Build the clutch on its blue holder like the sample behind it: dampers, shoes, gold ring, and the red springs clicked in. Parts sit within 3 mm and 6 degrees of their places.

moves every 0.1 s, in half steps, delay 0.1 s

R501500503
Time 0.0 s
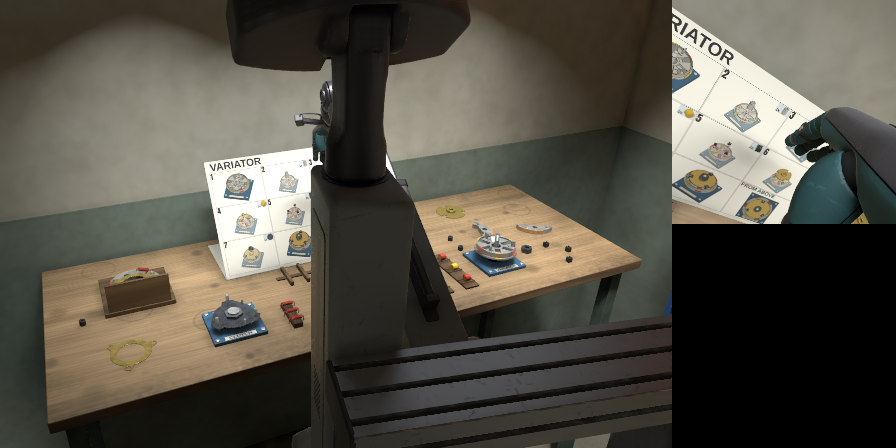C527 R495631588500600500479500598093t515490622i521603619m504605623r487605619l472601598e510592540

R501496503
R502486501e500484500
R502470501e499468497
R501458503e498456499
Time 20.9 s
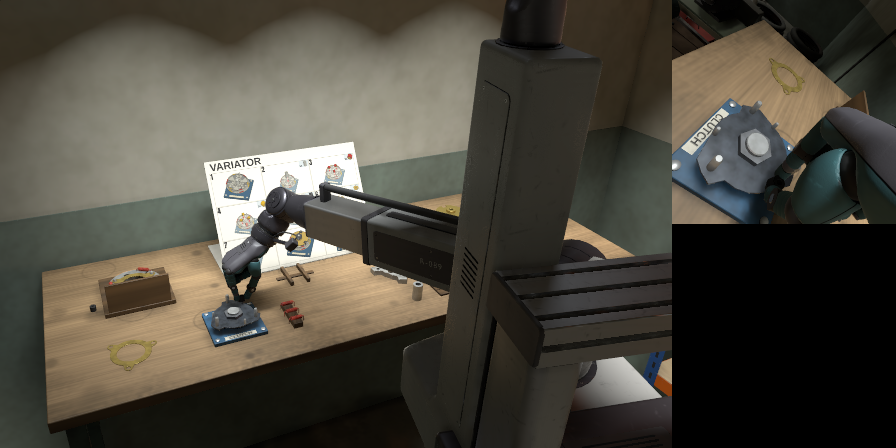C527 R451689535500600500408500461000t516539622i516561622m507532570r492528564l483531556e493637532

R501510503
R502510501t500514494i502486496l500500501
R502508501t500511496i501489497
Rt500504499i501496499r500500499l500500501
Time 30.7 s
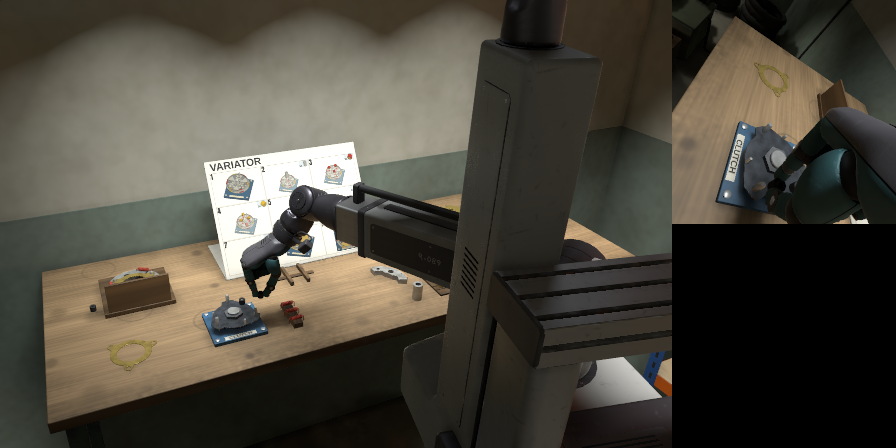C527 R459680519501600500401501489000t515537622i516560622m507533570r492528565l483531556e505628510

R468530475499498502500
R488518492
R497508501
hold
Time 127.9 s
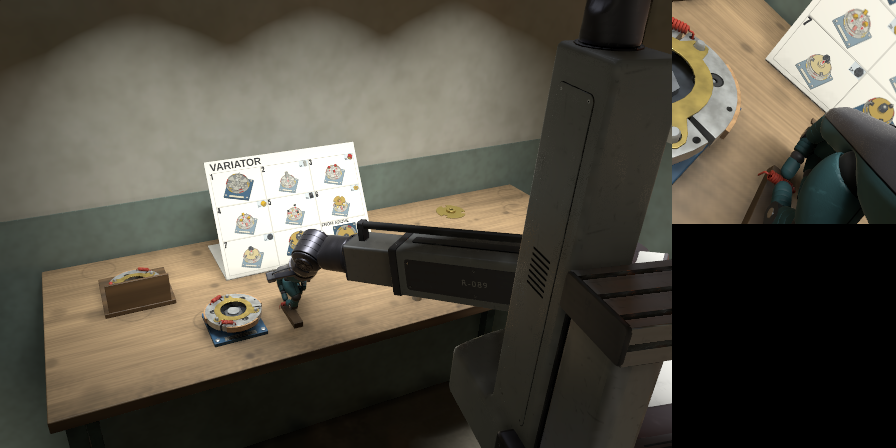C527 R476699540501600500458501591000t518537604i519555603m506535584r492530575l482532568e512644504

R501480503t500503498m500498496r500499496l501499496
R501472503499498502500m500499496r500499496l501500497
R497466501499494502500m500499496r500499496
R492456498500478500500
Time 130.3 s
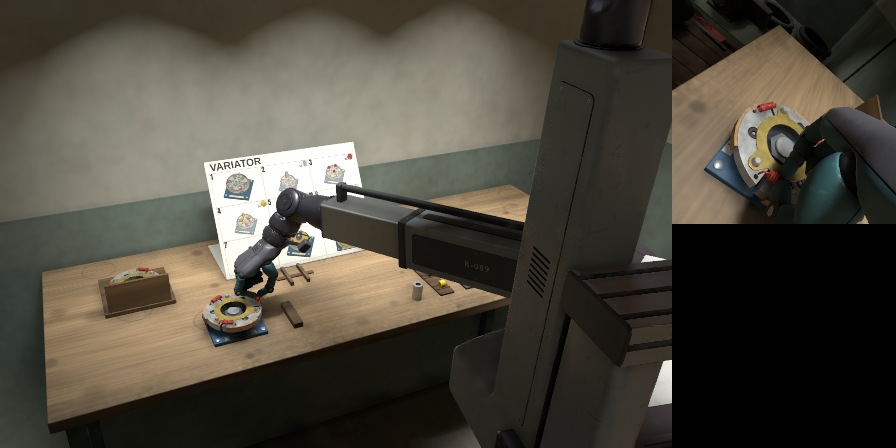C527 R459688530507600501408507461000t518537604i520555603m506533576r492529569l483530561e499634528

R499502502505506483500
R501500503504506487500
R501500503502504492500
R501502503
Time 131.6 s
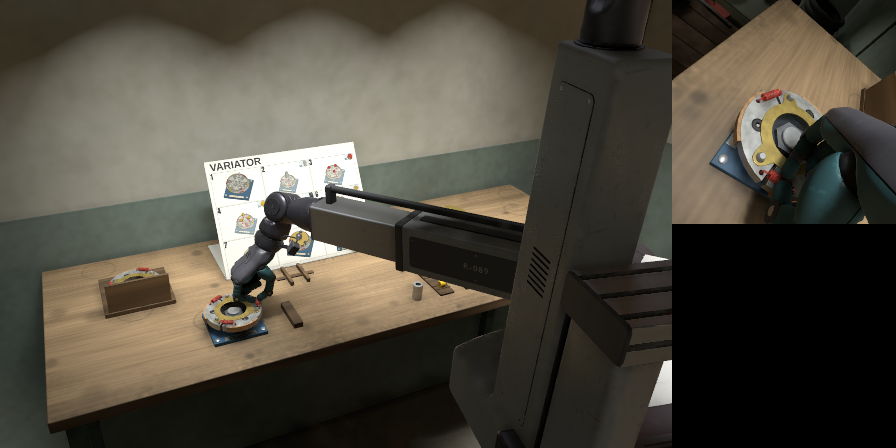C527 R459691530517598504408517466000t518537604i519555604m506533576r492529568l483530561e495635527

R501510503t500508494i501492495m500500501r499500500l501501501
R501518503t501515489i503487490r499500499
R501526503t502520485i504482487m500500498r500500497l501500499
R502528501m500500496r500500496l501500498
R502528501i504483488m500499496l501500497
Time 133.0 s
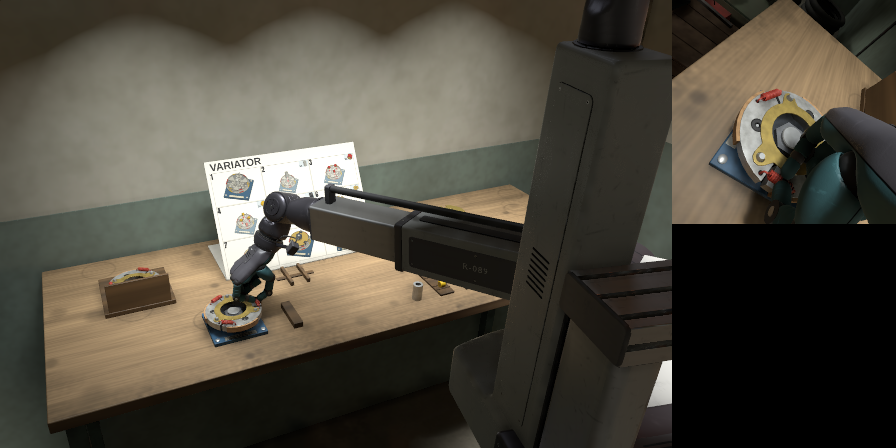C527 R459691530517598504408518466000t518537605i519555603m507532570r492529564l483531556e495634527

Rt500506495
hold
Rt501508494i498492494m500500501l501500502
R502502501t502516489i499486489m500501503r499500501l501500503
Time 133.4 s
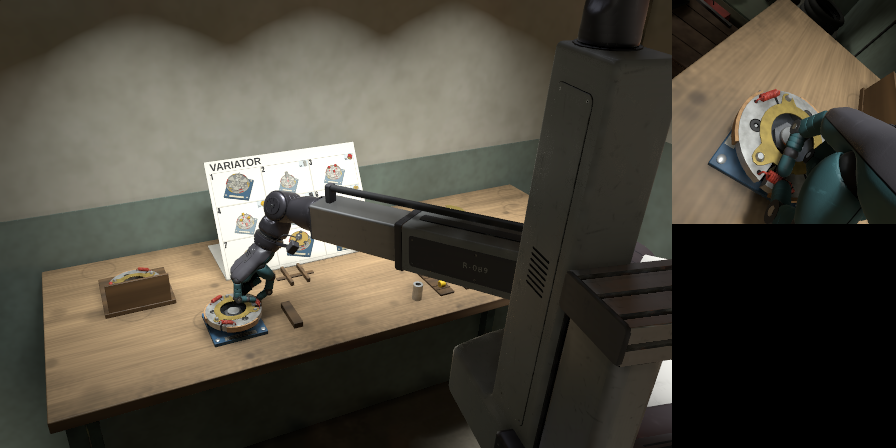C527 R459691531517598504408518466000t518537605i523554603m507532570r492529564l483531556e495634527

R502506501t503515490i500485487m500500502l500500502
R501506503t501505497i501496498m500500499r500500499l500500499
Rt500497501i501507505m500500503r500500503l500500502
Rt499494501i499512506m500502508r500501505
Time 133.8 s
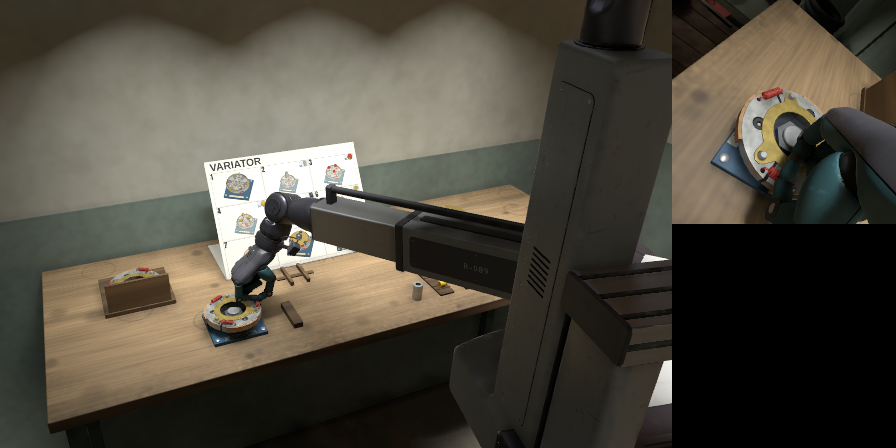C527 R459691530517598504408518466000t518539604i521549599m507532572r492529565l482531557e495635527

Rt500491500i499515506m500502511r499501506l500501509
Ri498516506m500503509l500501505
Rt500497500i496516506m500502507r499501507l500501505
Ri498505501l500501504
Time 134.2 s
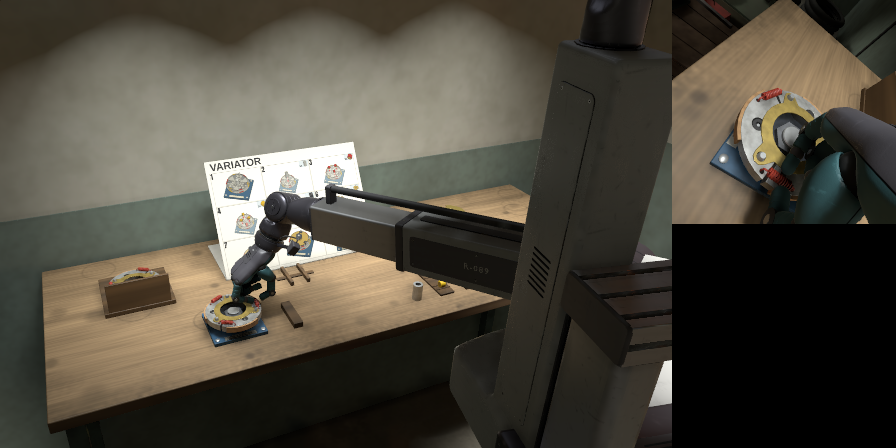C527 R459691530517598504408518466003t518531604i520562604m507535583r492530572l482531564e495635527

R501498503t500499500i498505501l500501504
R501488503t500496500i498507501r500501503l500501505
R501474503t499492501i497511501m500501501l500501502
R503454505499500502500t499490502i498510500l500500502
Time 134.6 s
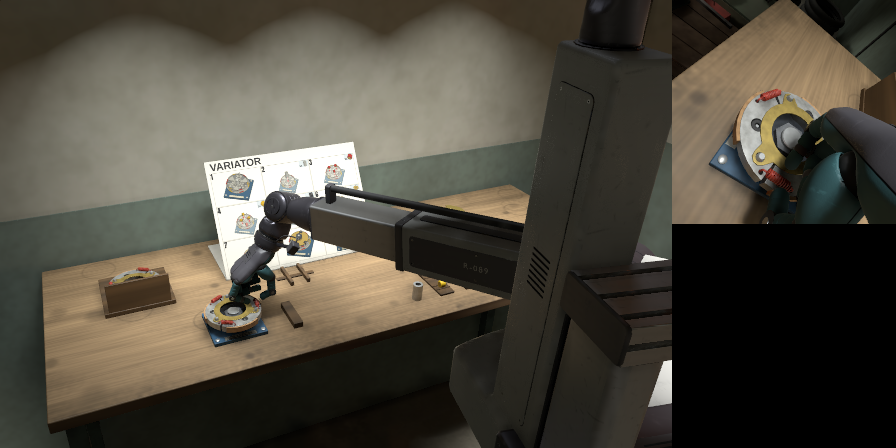C527 R459689530517598504408518466009t518528604i517569605m507536586r491531578l482532569e495633527

R501440511498500506500t499490502i499508500
R496432526496500513500t499492502i499505501
R491430541495500522500l500500501
R493446542495500522500
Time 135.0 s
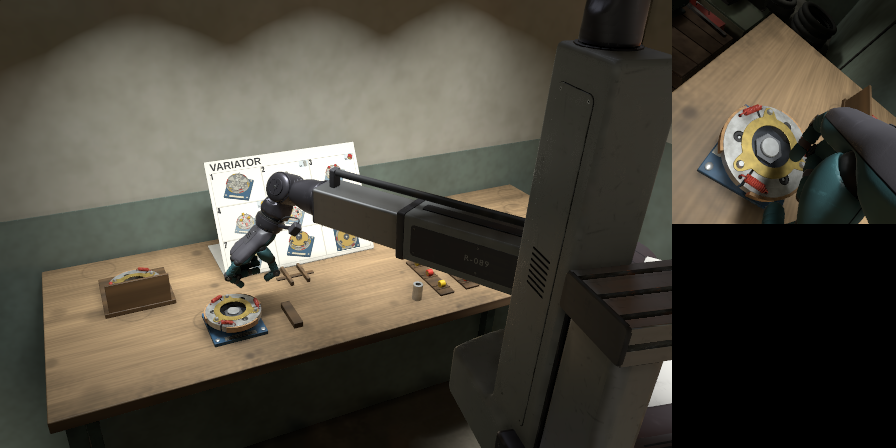C527 R458676534510599502407510465026t516517607i516579606m507537587r491531579l482532570e498622532

R495464530495500517500
R497484516
hold
hold
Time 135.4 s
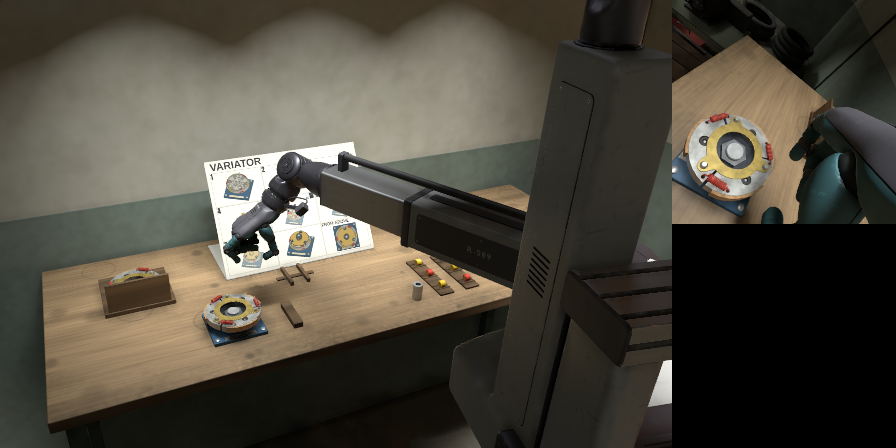C527 R456669539500600500406500465028t516516607i516580607m507537587r491531579l482532570e500620536

hold
hold
hold
hold
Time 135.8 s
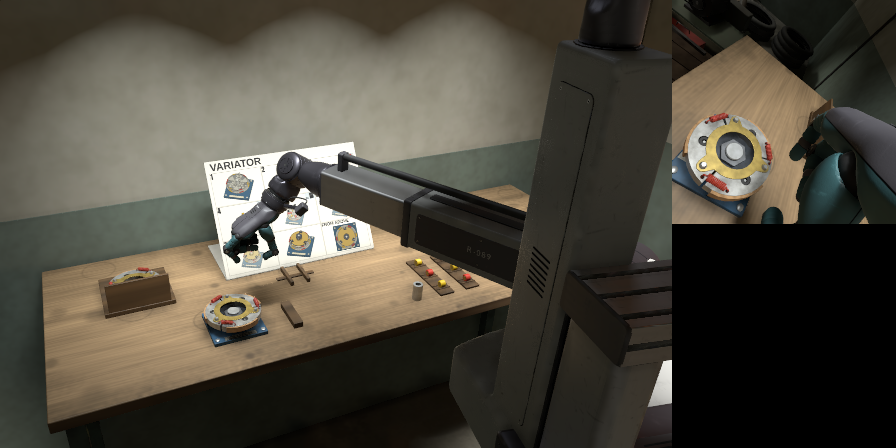C527 R457670539500600500406500465028t516516607i516580607m507537587r491531579l482532570e500620536

hold
hold
hold
hold
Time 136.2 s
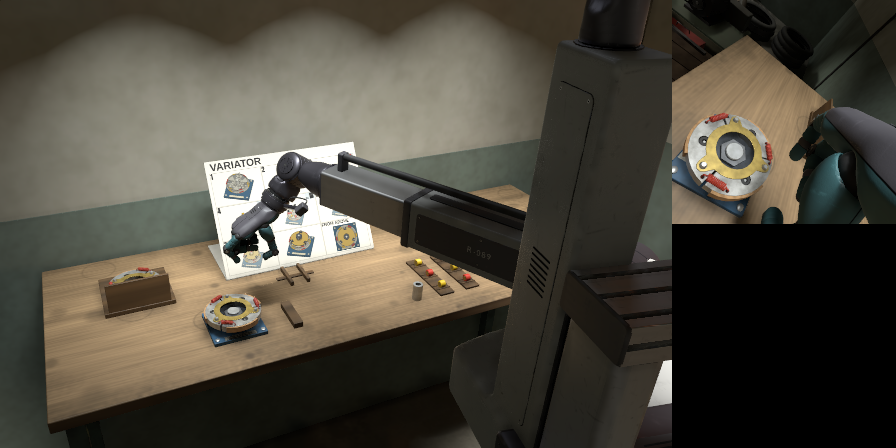C527 R457670539500600500406500465028t516516607i516580607m507537587r491531579l482532570e500620536

done
